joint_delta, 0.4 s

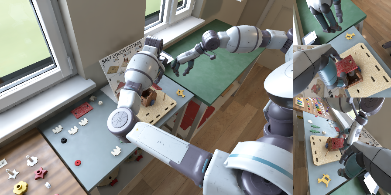R joints 125 74 -98 121 88 -48 1, 642 -269 172, 1 1 -100, 70 71 2, 21, tips 21 37 153, 30 78 155, 6 79 154. L joints 103 11 -69 83 73 -97 -22, 728 -101 137, -1 48 -88, -3 88 48, 36, tips 24 -28 137, 21 -113 155, 9 -56 78. Torso joints 393. Base. Camera 226 533 926, 42 -50 -75, -72 -69 6

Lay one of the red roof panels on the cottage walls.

R500501500500501501498499t500500500i500499499m500500500 L497505487498502513486485t500498499i501508501m500500500 B500500500
